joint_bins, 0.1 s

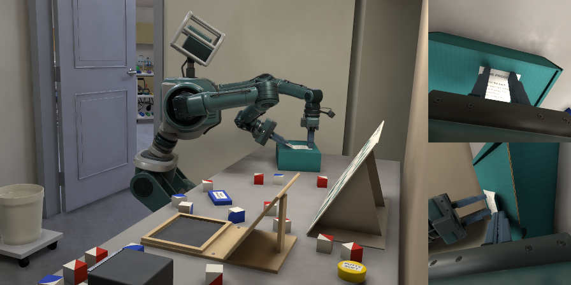R joints 103 9 -115 126 -148 97 34, 447 -6 857, 89 0 -45, -45 0 -89, 0. L joints 104 1 -108 57 111 -83 52, 552 -6 853, 0 0 -100, 1 -100 0, 34. Torso joints 247. Base. Camera 330 -1884 1218, -10 98 -19, 99 11 3

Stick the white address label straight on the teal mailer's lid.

129 128 130 129 130 129 128 28 128 128 128 128 128 128 128 79 128 128 128 128
